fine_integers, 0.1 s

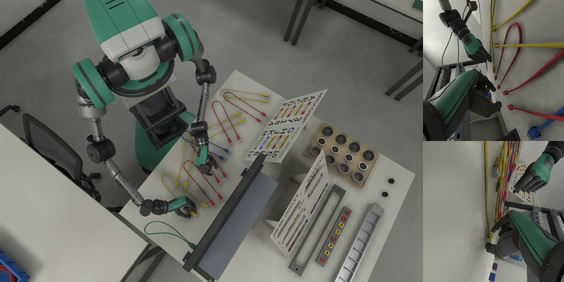R 642 -154 13, 77 26 -59, -32 95 0, 16, tips 15 25 124, 15 69 126, 6 44 74, -10 40 66, -21 39 59. L 540 38 50, 77 28 -58, -34 94 -1, 15, tips 16 -25 124, 16 -68 125, 6 -43 74, -10 -40 66, -22 -39 60. Base. Camera 812 -153 1310, -30 20 -93, 57 82 0
64226,-15416,1349,-3561,21746,1867,1591,1527,2527,12444,1494,6865,12561,627,4370,7435,-958,4009,6560,-2135,3889,5945,53974,3806,5034,-3839,21575,1919,1533,1552,-2541,12416,1556,-6821,12548,611,-4328,7441,-997,-4041,6571,-2169,-3860,5980,0,0,0

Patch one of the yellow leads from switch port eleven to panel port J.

64229,-15447,1179,-3557,21746,1850,1592,1558,2472,12445,1491,6855,12548,620,4384,7461,-960,4011,6574,-2124,3902,5927,53977,3804,5034,-3839,21574,1917,1545,1582,-2598,12425,1544,-6799,12546,602,-4341,7464,-998,-4041,6572,-2149,-3863,5993,-8,22,-4
